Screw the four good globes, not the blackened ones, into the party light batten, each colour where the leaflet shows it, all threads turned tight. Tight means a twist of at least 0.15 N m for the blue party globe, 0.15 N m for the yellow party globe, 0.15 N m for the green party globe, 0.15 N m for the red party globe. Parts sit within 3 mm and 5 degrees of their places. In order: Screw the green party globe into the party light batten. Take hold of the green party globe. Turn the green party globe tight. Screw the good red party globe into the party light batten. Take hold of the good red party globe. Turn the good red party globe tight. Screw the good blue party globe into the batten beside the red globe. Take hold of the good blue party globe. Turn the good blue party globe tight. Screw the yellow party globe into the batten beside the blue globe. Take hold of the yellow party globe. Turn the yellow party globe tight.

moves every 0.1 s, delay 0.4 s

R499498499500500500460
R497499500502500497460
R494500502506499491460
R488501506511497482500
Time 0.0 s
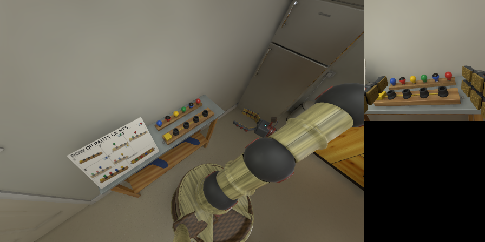C556 R587662366425508565565519573132e601561298

R482502510515496474500
R476503513520493467460
R473505514523491461460
R473505516524488459460
R473505516523485459462
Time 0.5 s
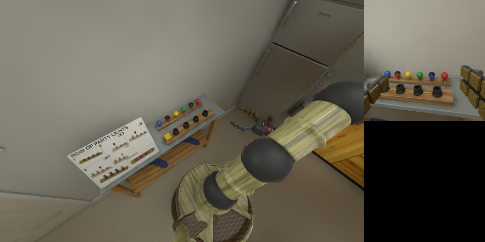C556 R583663368425514565565499576125e598559299

R473505516523483460500
R473505516523481461500
R473504515522478461500
R473504515520476462500
R473504515519474463500
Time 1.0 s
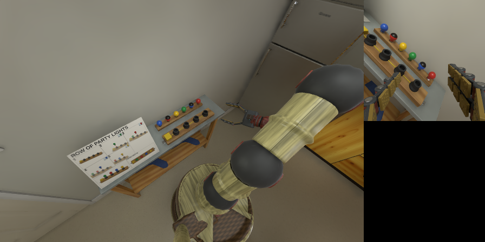C556 R569667378431541559517429569086e578548299

R473504516519472464500
R473504516518469465500
R473504516516468467500
R473505515514466468500
R473504515513464469500
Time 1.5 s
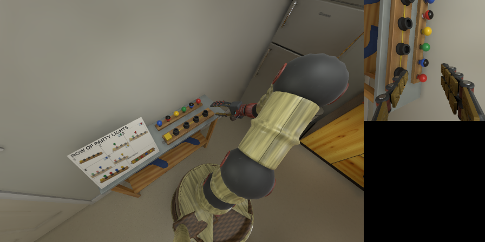C556 R555670386442564550441425528066e561543298

R472504515512462471500
R472504516511462472500
R473504516509460474500
R473503516507459475500
R473504515505458476500
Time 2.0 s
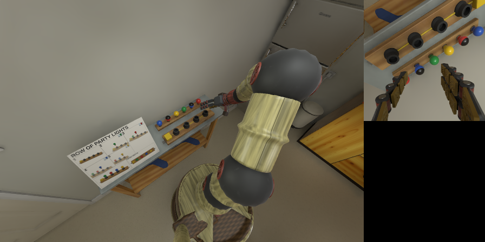C556 R541673395457583536412471462066e549542300

R473505515504457478500
R473504515502456480500
R473505515500455481500
R474504515498454483500
R476506514496454484500
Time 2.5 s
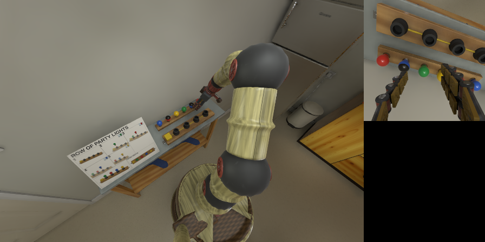C556 R529676403474594522453508412066e542543306

R478508514495459487500
R478512514495467491500
R480518515497479495500
R483525516499490498500
R488524513
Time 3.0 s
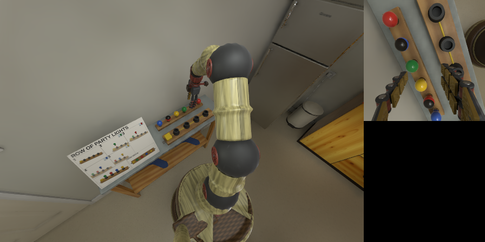C556 R516680412494600505536507407066e531549320

R492518509
R497509504
hold
hold
hold
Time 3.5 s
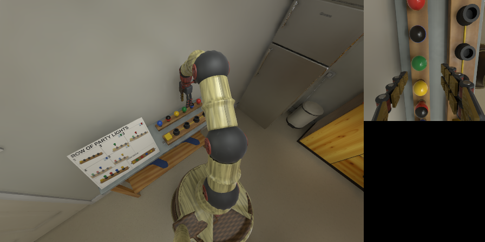C556 R507692419501600499560499420066e523562334

hold
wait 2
R500497498
hold
hold
R500498499
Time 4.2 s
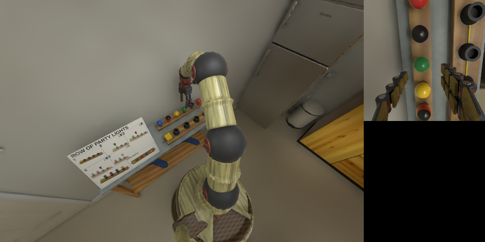C556 R507693420500600500559500419066e523562335

hold
R500500499
R499506500
R499515502
R498525503
R498532503
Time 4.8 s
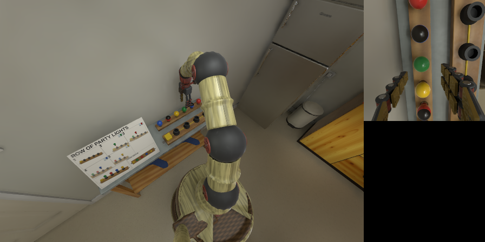C556 R507692420500600500559500419066e523562335

R498531502
R500527500
R500521499
R500515498
R500507499
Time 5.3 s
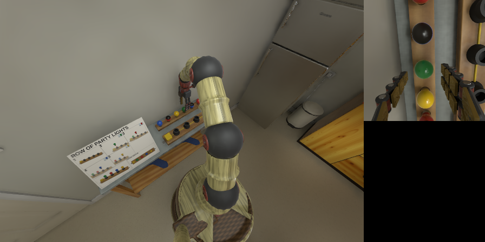C556 R506706422500600499559499419066e522570341

hold
hold
R500498498501500500474
hold
hold
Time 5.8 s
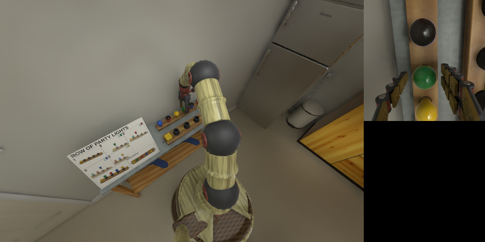C556 R506713422500600500559500419066e521574344

hold
hold
hold
hold
hold
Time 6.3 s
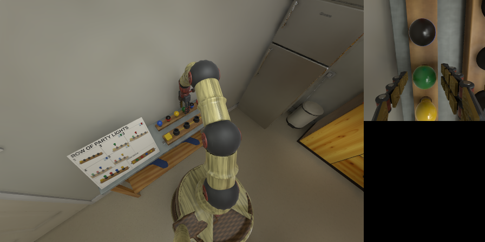C556 R506713422500600501559500419064e521574343

hold
hold
R500498499500500500496
hold
hold
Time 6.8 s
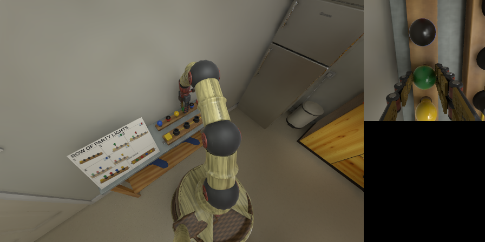C556 R506713422500600500559500419043e521574343

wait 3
R500491499
R500484498
R499474496500497500500
R498468492499493500500
R496460486499487500500
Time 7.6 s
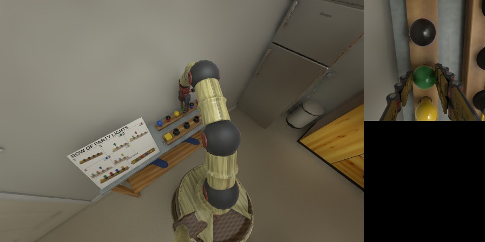C556 R506713422500600500559500419043e521574343

R493459475499480500500
R488467461500474500500
R484479448500471500500
R482490441499471500500
R482496441499472500500
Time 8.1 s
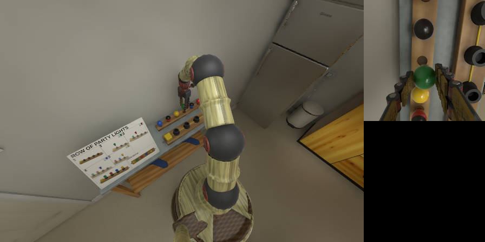C556 R505698417500600500570500428043e522566337

R483499442499472500500
R484500444499473500500
R486500450499477500500
R488501459499483500500
R492502471499489500500
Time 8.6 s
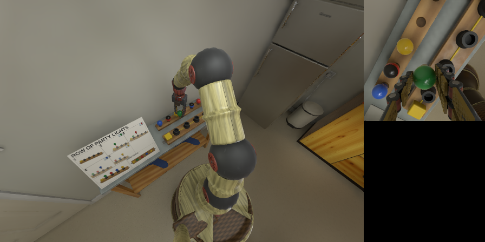C556 R496691388500600501597500476043e520549315

R495502482499493501500
R499500492499496501500
hold
hold
hold
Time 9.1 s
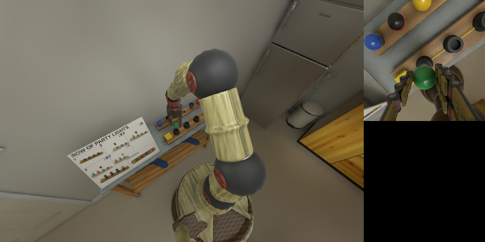C556 R490692371501600500600499504043e518545306

hold
hold
Re498500505
hold
hold
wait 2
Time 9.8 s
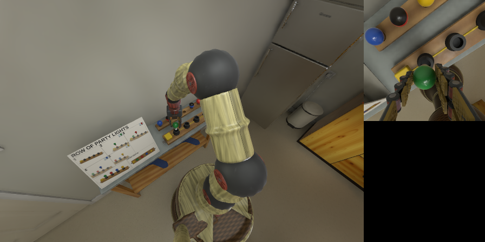C556 R490692369500600500600500506043e518545305

R502504500
R503510500
R503515500
R503514501
R502512500
R502509499
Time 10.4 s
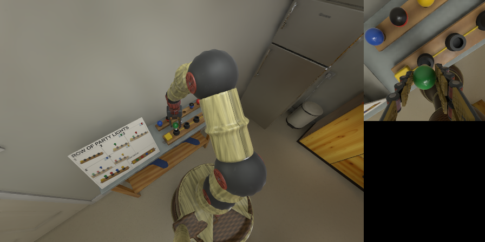C556 R490693369500600500600500506043e518545306

R501507499
R501505500501502500500
R501502500500513500500
R501499500500527500500
R501500500500541500500
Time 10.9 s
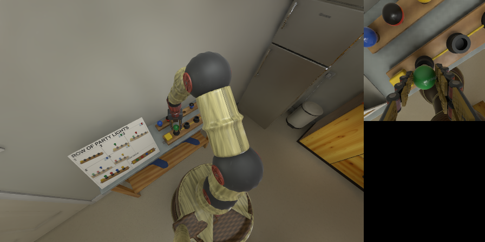C556 R491701369500600499600500506043e516549310

R501500500500549500500
R501500500500553500500
R501500499500555500500
R501500499500555500500
R501500500500555500500
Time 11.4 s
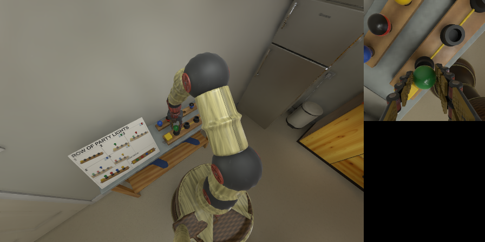C556 R491703370500600500596500471043e516550311

R501500500500555500500
R501500499500555500500
R501500500500555500500
R501500500500555500500
R501499500500555500500
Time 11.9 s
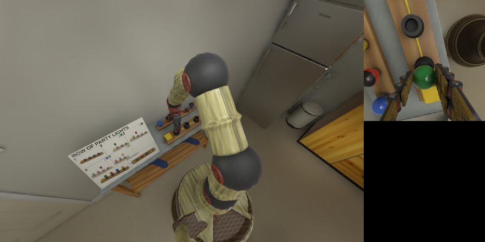C556 R490703370500600500530500405043e516550311

R501499500500555500500
R501499500500555501500
R501499500501555500500
R501499500501555500500
R501499500500554500500
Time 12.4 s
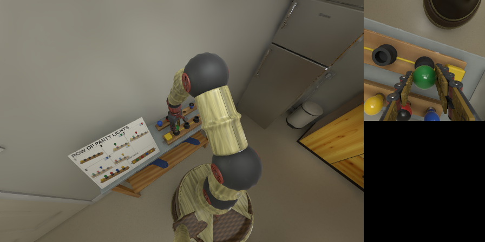C556 R491703370500600500430500429043e516550311

R501499500500554500500
R501499500500555500500
R501499500501555500500
R501499500501555500500
R501499500500555500500
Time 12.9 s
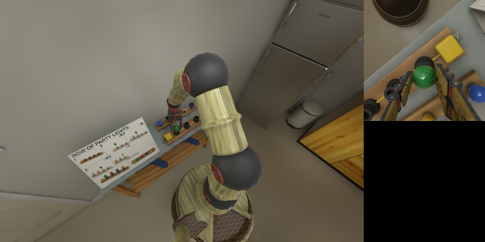C556 R491703370500600499402500519043e516550311

R501499500500555500500
R501499500500555500500
R501499500500555500500
R501499500500555500500
R501499500500553500500
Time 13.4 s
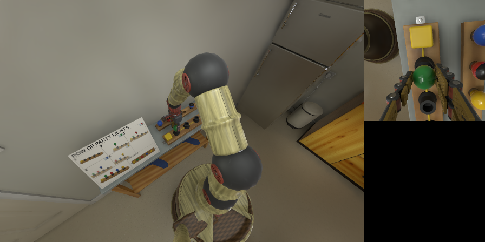C556 R491703370500600500453500588043e516550311

R501499500500545500500
R501499500500534500500
R501499500500519500500
hold
hold
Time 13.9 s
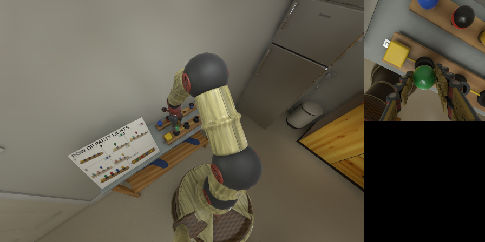C556 R491703370500600500547500588043e516550312

hold
R501499500500500500513
hold
hold
hold
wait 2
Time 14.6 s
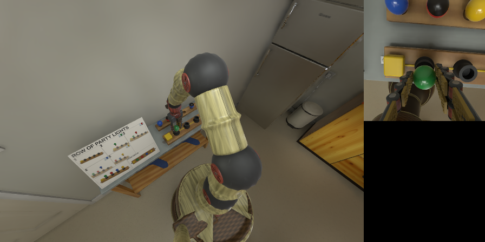C556 R490703370500600499573500568043e516550312

hold
hold
R502498499500493500500
R501499499500480500500
R501499499500466500500
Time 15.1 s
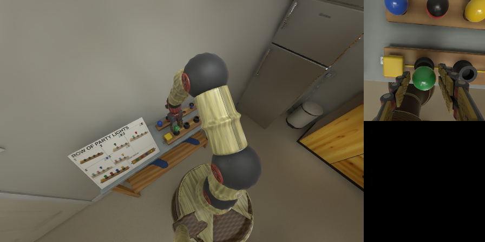C556 R491703370500600499573500569056e516550311

R501499499500455500500
R501498499500448501500
R501498499500446501500
R501498500500445500500
R501499500500445500500
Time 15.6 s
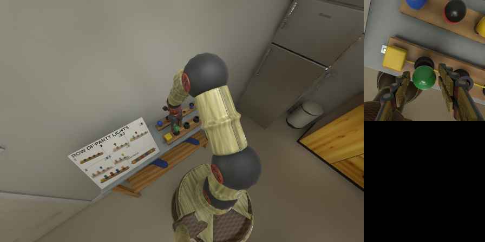C556 R491704369501600500537500593056e516550311

R501499500500446500500
R502499499500446500500
R501498499500445501500
R501498499500445501500
R501498500500446500500
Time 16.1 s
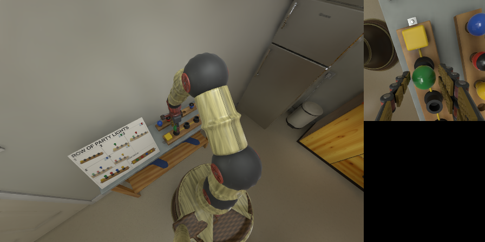C556 R491703370500600500451501587056e516550311

R501499500500446500500
R501499500500446500500
R501499499500446500500
R501498499500445500500
R501498499500445500500
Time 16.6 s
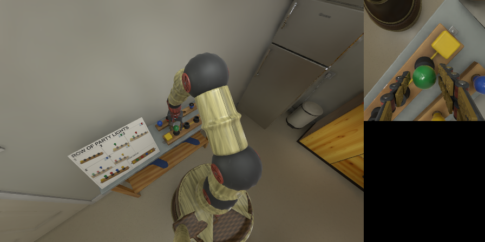C556 R491703370500600500400500508056e516550311

R501498500500451501500
R501499500500460501500
R501499500501474500500
R501499499501488500500
R501498499500497500500
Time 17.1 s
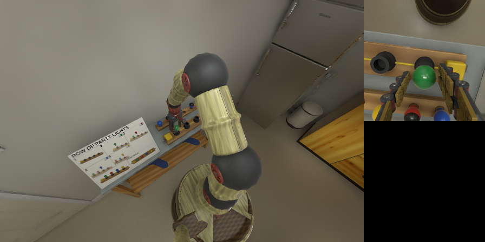C556 R491703369500600499438500422056e516550311

hold
R501498500500500500484
hold
hold
hold
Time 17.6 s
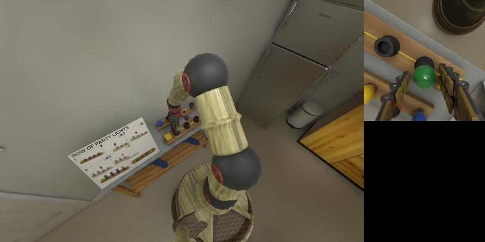C556 R491703370500600500465500406056e516550311

hold
hold
hold
R501499500500501500496
R501499500500508500500
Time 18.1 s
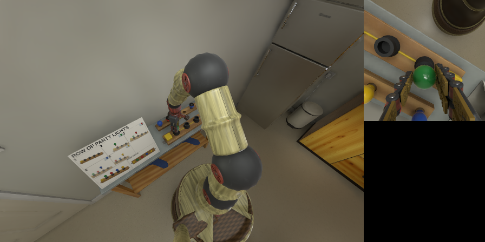C556 R491703369500600500465500406043e516550311

R501499500500520500500
R501499500500533500500
R501499499500545500500
R501499499500552500500
R501499499500554500500
R501499499500554500500
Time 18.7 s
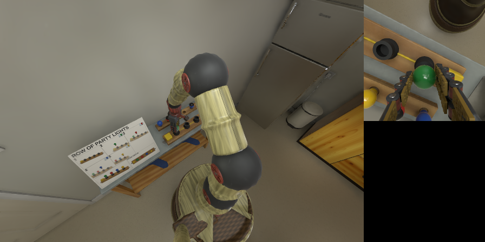C556 R490703370500600500453500411043e516550312

R501499499500555500500
R501499499500555500500
R501499499500555500500
R501499499500554500500
R501499499500554500500
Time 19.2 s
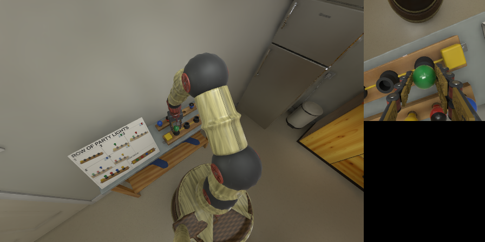C556 R490704369500600500400500491043e516550311

R501499500500555500500
R501499500500555500500
R501499500500554500500
R501499500500554500500
R501499500500555500500
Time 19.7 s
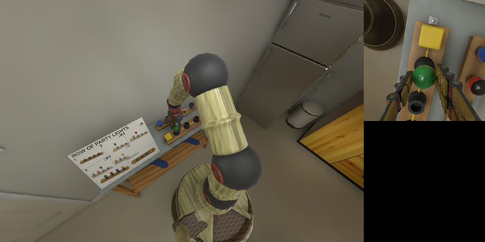C556 R491704369500600500437500578043e516550312

R501499500500555500500
R501499500500549500500
R501499500500540500500
R501499500500526500512
R501499500500512500500
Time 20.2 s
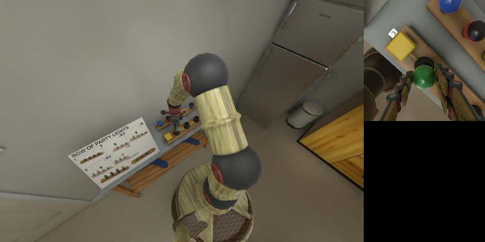C556 R491704370500600500520500598043e516550312

hold
hold
hold
R501498499500500500500
hold
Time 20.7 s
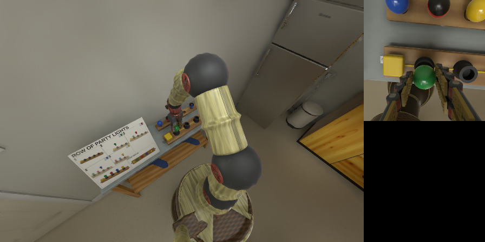C556 R491704370500600500573500569043e516550312

hold
R501499499500493500500
R501499499500480500500
R501498499500465500500
R501498500500453500500
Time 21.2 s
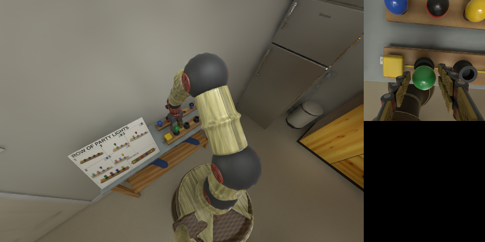C556 R491704369500600500573500569055e516550311

R501498500500446500500
R501499499500444500500
R501499499500444500500
R501499499500444500500
R501498500500444500500
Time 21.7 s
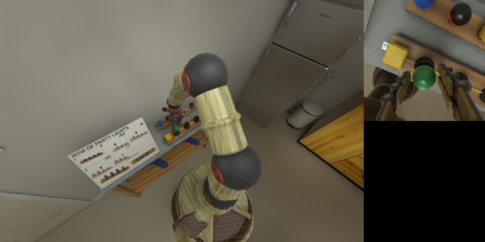C556 R491704369500600500535500594055e516550311

R502498500500444500500
R502498500500444500500
R501499499500443500500
R501499499500443500500
R501499499500444500500
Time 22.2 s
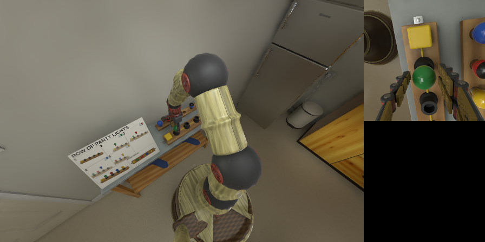C556 R491704369500600500432500573055e516550311

R501498499500444500500
R501498499500444500500
R501498500500449500500
R501499500500459500500
R501499500500473500500
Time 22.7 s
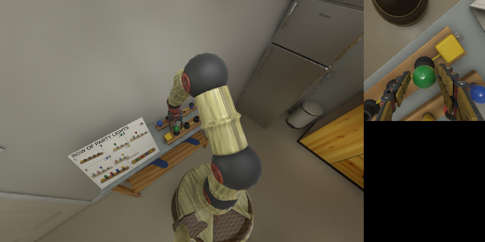C556 R491704369500600500402500480055e516550311

R501499499500488500500
R501498499500497500500
hold
hold
R501499500500500500485
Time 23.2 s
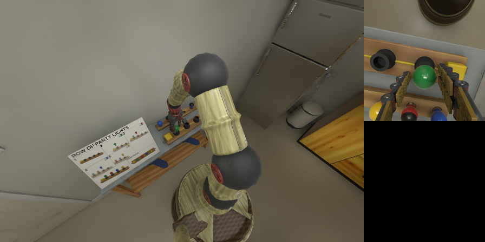C556 R491704370500600500439500421055e516550312

hold
hold
hold
hold
hold
hold
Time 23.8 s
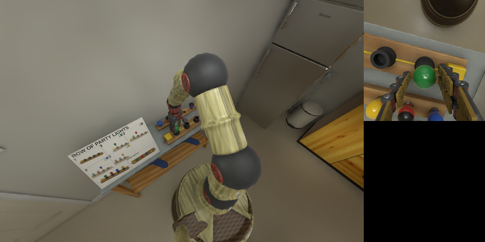C556 R491704370500600500440500420055e516550312

hold
hold
R501498499500500500496
R501498499500507500500
R501499499500520500500
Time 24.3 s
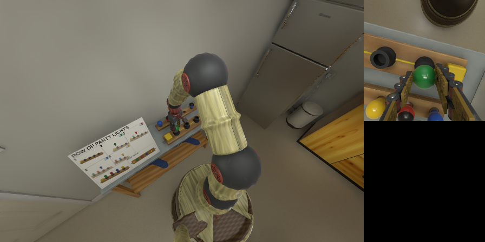C556 R491704370500600500440500420043e516550312

R502499499500535501500
R501499499500547500500
R501499499500554500500
R501499499500556500500
R501499499500556500500
R501499499500556500500
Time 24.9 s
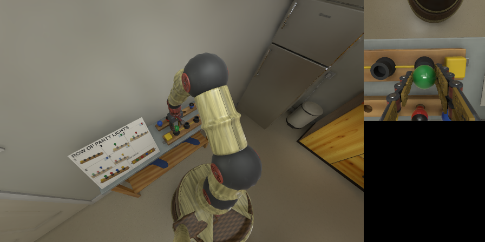C556 R491704370500600500411500454043e516550312

R501499499500557500500
R501499499500557500500
R501499499500556500500
R501499500500556500500
R501499500500556500500
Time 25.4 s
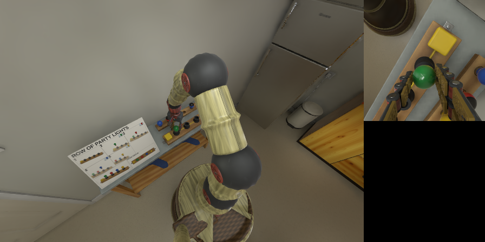C556 R491704369500600500409500542043e516551312

R501499500500557500500
R501498500500553500500
R501498500500546500500
R501498500500537500500
R501498500500530500500
